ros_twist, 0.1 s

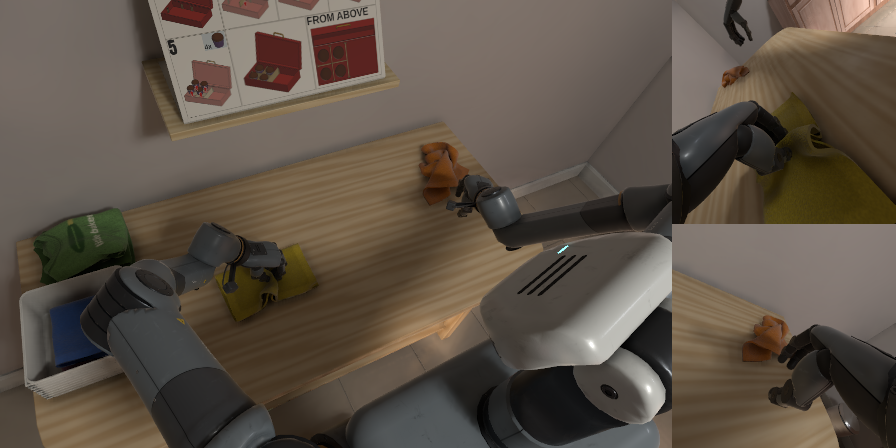R 510 -472 881, 16 -11 -98, 79 -58 19, 40, tips 17 18 124, 26 75 125, 6 75 125, -15 75 121. L 559 47 791, 0 -1 -100, 3 100 -1, 1, tips 17 -44 121, 25 -61 125, 6 -62 125, -13 -56 121. Base. Camera 66 227 1757, 48 -34 -81, -46 -88 10

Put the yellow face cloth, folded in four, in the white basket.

right_twist: {linear: {x: 0.000, y: 0.000, z: 0.000}, angular: {x: 0.00, y: 0.00, z: 0.00}}
right_gripper: {position: 0.040}
right_thumb: {thumb_x: 0.000, thumb_y: 0.000, thumb_z: 0.000}
right_index: {index_x: 0.000, index_y: 0.000, index_z: 0.000}
right_middle: {middle_x: 0.000, middle_y: 0.000, middle_z: 0.000}
right_ring: {ring_x: 0.000, ring_y: 0.000, ring_z: 0.000}
left_twist: {linear: {x: -0.001, y: 0.000, z: 0.034}, angular: {x: 0.00, y: 0.00, z: 0.00}}
left_gripper: {position: 0.000}
left_thumb: {thumb_x: 0.000, thumb_y: 0.000, thumb_z: 0.000}
left_index: {index_x: 0.000, index_y: 0.000, index_z: 0.000}
left_middle: {middle_x: 0.000, middle_y: 0.009, middle_z: -0.005}
left_ring: {ring_x: 0.000, ring_y: 0.000, ring_z: 0.000}
cmd_vel: {linear: {x: 0.000, y: 0.000}, angular: {z: 0.00}}
